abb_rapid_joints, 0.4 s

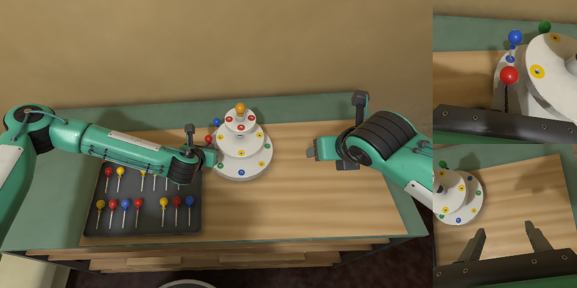R joints 121 57 -119 113 89 -60 36, 612 -277 242, 41 15 -90, 33 -94 0, 70. L joints 83 26 -108 107 25 -72 104, 654 54 64, 76 -3 -65, 2 -100 7, 2. Torso joints 607. Base. Camera 246 -153 763, 51 22 -83, 31 -95 -7
T_ROB_R: MoveAbsJ [121.0,57.4,-118.7,113.0,88.9,-60.3,36.0], vmax, fine, tool0;
T_ROB_R: g_MoveTo 70.2;
T_ROB_L: MoveAbsJ [83.3,26.0,-107.8,107.0,25.1,-72.3,103.8], vmax, fine, tool0;
T_ROB_L: g_MoveTo 2.4;
Set_torso [606.8];
Set_base [0.0,0.0,0.0];

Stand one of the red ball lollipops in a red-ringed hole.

T_ROB_L: MoveAbsJ [83.2,26.0,-108.0,106.9,24.9,-72.1,104.0], vmax, fine, tool0;
T_ROB_L: g_MoveTo 0.2;
Set_base [-0.2,0.0,0.0];
